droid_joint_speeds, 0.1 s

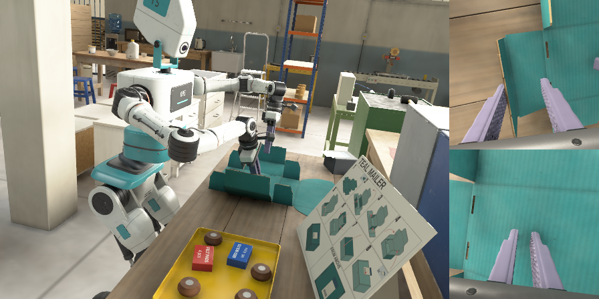R joints 77 30 -81 103 -106 70 -106, 484 -3 21, 21 37 -91, 2 -93 -38, 19. L joints 94 43 -87 97 -82 90 -124, 480 176 91, 0 -13 -99, 3 -99 13, 51. Torso joints 251. Base. Camera 718 -1333 579, -26 91 -32, 95 30 9

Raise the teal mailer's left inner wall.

[-0.01, 0.00, -0.01, 0.00, -0.02, -0.01, 0.00, 0.84, 0.15, -0.26, -0.08, -0.13, 0.18, -0.11, 0.13, 0.61, 0.010, 0.000, 0.000, 0.00]
